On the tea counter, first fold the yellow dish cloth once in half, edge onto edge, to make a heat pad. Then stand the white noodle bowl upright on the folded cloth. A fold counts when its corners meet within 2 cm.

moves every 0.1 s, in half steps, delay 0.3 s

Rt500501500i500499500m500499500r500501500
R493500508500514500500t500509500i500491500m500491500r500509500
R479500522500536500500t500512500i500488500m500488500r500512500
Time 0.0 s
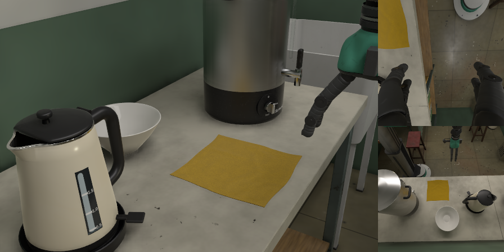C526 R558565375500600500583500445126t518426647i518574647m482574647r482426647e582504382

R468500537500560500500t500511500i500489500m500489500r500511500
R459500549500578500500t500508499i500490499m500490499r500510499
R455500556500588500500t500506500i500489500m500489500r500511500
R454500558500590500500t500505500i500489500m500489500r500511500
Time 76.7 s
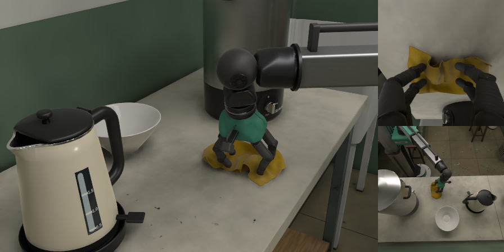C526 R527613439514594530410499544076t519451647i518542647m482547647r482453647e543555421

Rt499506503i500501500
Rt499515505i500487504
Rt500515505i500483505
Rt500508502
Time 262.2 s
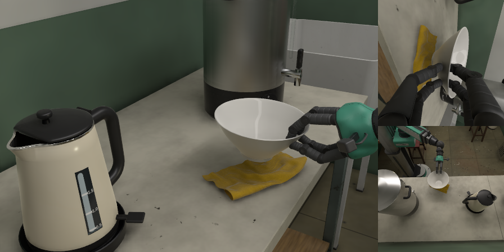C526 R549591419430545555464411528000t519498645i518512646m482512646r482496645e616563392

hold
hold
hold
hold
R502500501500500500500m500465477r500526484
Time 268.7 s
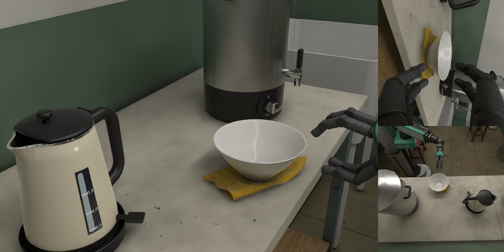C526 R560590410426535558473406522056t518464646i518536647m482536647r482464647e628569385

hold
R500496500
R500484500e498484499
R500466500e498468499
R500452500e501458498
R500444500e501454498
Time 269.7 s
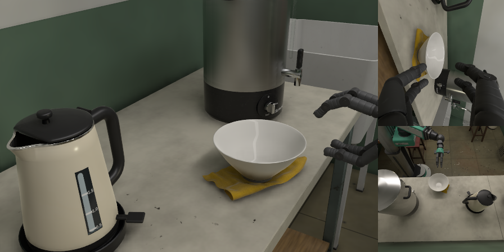C526 R560578410426534558474406521056t518464646i518536647m482536647r482464647e628557385

hold
hold
hold
hold
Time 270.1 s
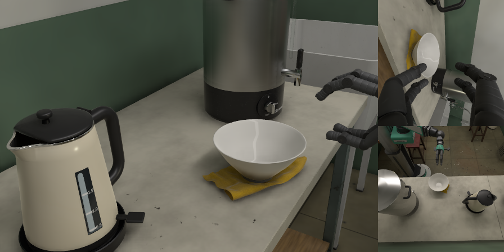C526 R560573410426535558473406522056t518464646i518536647m482536647r482464647e628551385

hold
hold
hold
hold
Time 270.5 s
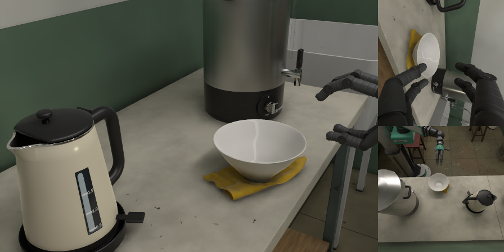C526 R560573410426535558473406522056t518464646i518536647m482536647r482464647e628551385

hold
hold
hold
hold
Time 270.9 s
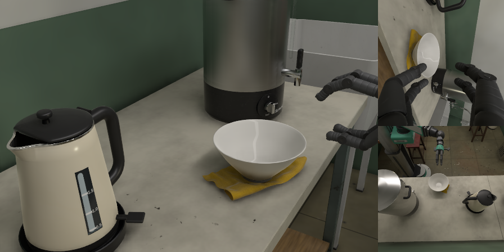C526 R560573410426535558473406522056t518464646i518536647m482536647r482464647e628551385

done
